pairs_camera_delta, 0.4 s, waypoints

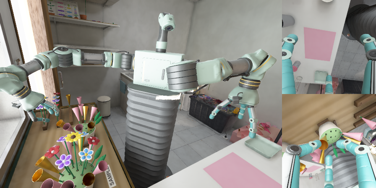R -453 106 660, 32 68 66, 39 -73 57, 39, tips 0 -28 147, 24 14 147, -23 13 147. L 384 113 537, -8 93 36, -92 -21 33, 142, tips 0 82 147, 71 -41 147, -71 -41 147. Base. Camera 591, 8 -93 -36

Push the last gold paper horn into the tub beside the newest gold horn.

R: position x=-64 y=-66 z=+150 rotation rx=-8.9 ry=-3.8 rz=+8.3 grip=+7 thumb thumb_x=+0 thumb_y=-3 thumb_z=+0 index index_x=+4 index_y=+2 index_z=+0 middle middle_x=-4 middle_y=+2 middle_z=+0 | L: position x=+0 y=-1 z=+1 rotation rx=-0.1 ry=+0.0 rz=+0.0 | base forward=+0 left=+0 turn_left=+0.0
